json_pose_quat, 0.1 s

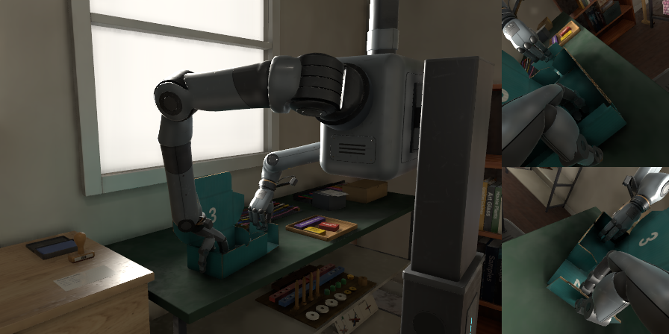R 516 -189 860, 2 -11 -99, -7 99 -11, 0, tips 17 31 122, 23 45 123, 6 45 121, -13 41 63. L 495 91 822, 0 10 -99, -1 99 10, 60, tips 17 -7 123, 27 -85 124, 6 -82 124, -13 -41 64. Base. Camera -291 869 1296, 63 -76 -16, -77 -63 0
{"right": {"position": [0.516, -0.189, 0.860], "rotation": [0.007, -0.036, 0.998, -0.056], "gripper": 0.000, "thumb": [0.017, 0.031, 0.122], "index": [0.023, 0.045, 0.123], "middle": [0.006, 0.045, 0.121], "ring": [-0.013, 0.041, 0.063]}, "left": {"position": [0.495, 0.091, 0.822], "rotation": [0.000, 0.007, -0.999, -0.051], "gripper": 0.060, "thumb": [0.017, -0.007, 0.123], "index": [0.027, -0.085, 0.124], "middle": [0.006, -0.082, 0.124], "ring": [-0.013, -0.041, 0.064]}, "base": [0.000, 0.000, 0.000]}

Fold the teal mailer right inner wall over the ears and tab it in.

{"right": {"position": [0.518, -0.187, 0.858], "rotation": [0.005, -0.037, 0.998, -0.056], "thumb": [0.019, 0.051, 0.116], "index": [0.022, 0.034, 0.119], "middle": [0.006, 0.037, 0.119], "ring": [-0.013, 0.041, 0.061]}, "left": {"position": [0.495, 0.094, 0.809], "rotation": [0.000, 0.006, -0.998, -0.066], "gripper": 0.042, "thumb": [0.018, -0.016, 0.124], "index": [0.027, -0.082, 0.125], "middle": [0.006, -0.081, 0.124], "ring": [-0.013, -0.041, 0.062]}}
